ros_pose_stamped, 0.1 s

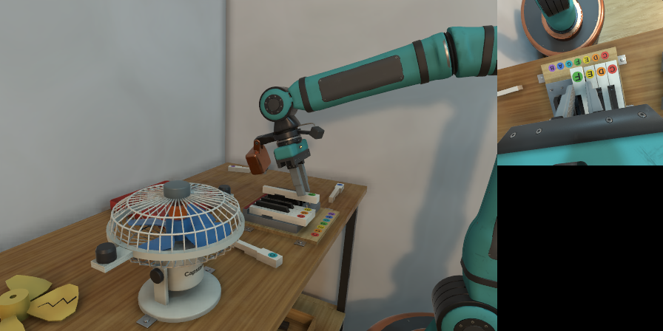R 468 -11 89, -34 6 -94, 18 98 0, 21. Camera 344 803 373, 30 -91 -27, -95 -32 2
pose: {position: {x: 0.4685, y: -0.0107, z: 0.0887}, orientation: {x: -0.089, y: -0.981, z: -0.015, w: 0.173}}
gripper: {position: 0.0214}

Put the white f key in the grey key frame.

pose: {position: {x: 0.4680, y: -0.0113, z: 0.0842}, orientation: {x: -0.089, y: -0.981, z: -0.015, w: 0.172}}
gripper: {position: 0.0000}
